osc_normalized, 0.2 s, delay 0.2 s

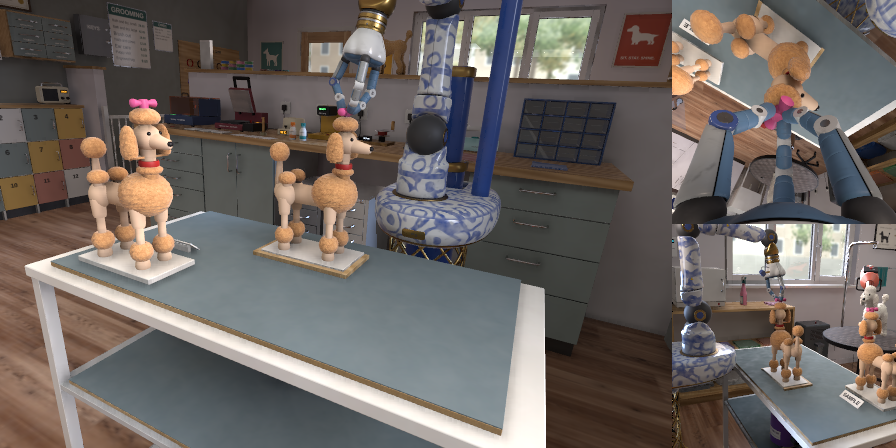R 395 -81 363, 17 -13 -98, -1 99 -13, 7, tips 0 -20 146, 5 3 146, -8 4 146. Base. Camera 1176 278 385, -85 -42 -31, -45 89 5

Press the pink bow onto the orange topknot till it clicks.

[0.000, 0.001, -0.034, 0.007, 0.000, 0.000, 1.00, 0.000, 0.000, 0.000, 0.000, 0.000, 0.000, 0.000, 0.000, 0.000, 0.000, 0.000, 0.000]
